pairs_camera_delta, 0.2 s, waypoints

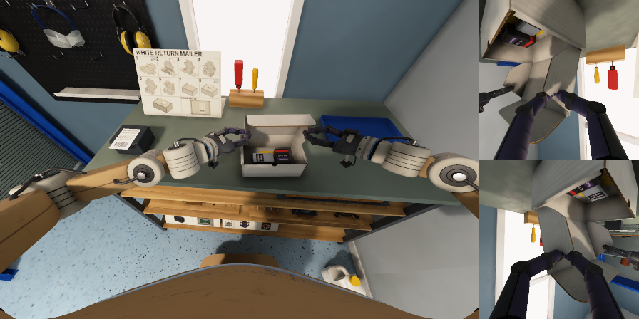R 230 -91 525, -63 -38 68, -75 53 -40, 0, tips 0 -4 142, 0 10 149. L 13 -90 526, 61 -39 69, -76 -51 39, 0, tips 0 4 143, 0 -10 149. Base. Head 0 52. Camera 532, 0 -62 -79

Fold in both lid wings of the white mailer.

R: position x=-7 y=+20 z=+6 rotation rx=-2.0 ry=-0.9 rz=-3.1 thumb thumb_x=+0 thumb_y=+21 thumb_z=-11 index index_x=+0 index_y=-41 index_z=-31 | L: position x=+9 y=+21 z=+6 rotation rx=-2.0 ry=+0.8 rz=+3.5 thumb thumb_x=+0 thumb_y=-23 thumb_z=-13 index index_x=+0 index_y=+41 index_z=-29 | base forward=+0 left=+0 turn_left=+0.0
